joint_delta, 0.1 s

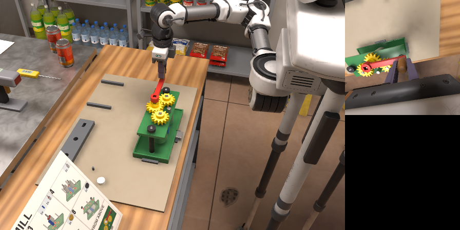R joints 83 103 -74 121 -71 97 40, 606 -137 218, 0 0 -100, 0 -100 0, 23. Torso joints 678. Base. Camera 372 836 938, 14 -72 -68, -98 -22 3

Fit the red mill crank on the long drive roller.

R501496493504494495501478
